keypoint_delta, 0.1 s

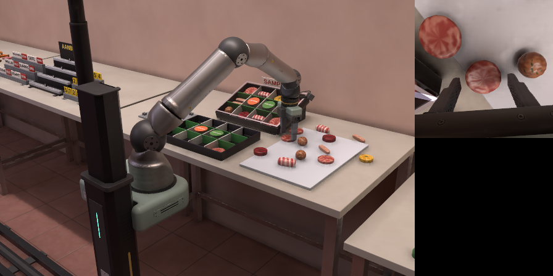R 300 723 1728, 0 100 0, 36 0 -93, 72. Base. Camera 762, -1 39 92, 100 3 0

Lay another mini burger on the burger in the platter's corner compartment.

R500505501
